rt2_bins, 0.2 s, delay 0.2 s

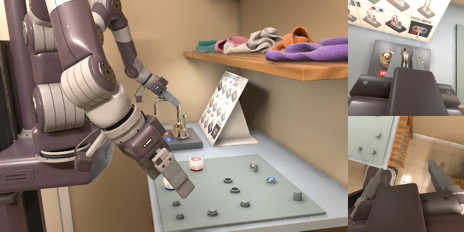R 274 -394 186, 51 23 -83, 43 -90 1, 94. L 391 450 176, 74 1 -68, 1 -100 -1, 22. Base. Camera 230 -970 423, 10 97 -21, 99 -12 -6

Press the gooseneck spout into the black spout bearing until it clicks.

0 128 128 128 128 128 128 0 128 128 131 128 128 128 224 128 128 128
